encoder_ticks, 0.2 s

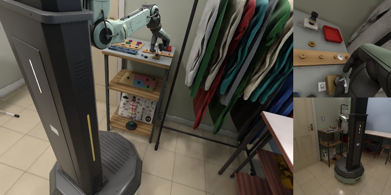R joints 2 -9 114 -10 -69 16, 514 -29 861, 0 0 -100, 95 -30 0, 21, tips 22 29 129, 22 84 131, 8 53 89, -13 48 80. Torso joints 732. Base. Camera -347 -454 1209, 71 37 -60, 54 -83 13
2068,1943,3348,1932,1259,2235,21,22,29,129,22,84,131,8,53,89,-13,48,80,732,0,0,2048

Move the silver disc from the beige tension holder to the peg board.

2066,1939,3335,1928,1275,2241,21,22,28,129,22,84,131,8,53,89,-13,48,79,732,0,0,2048
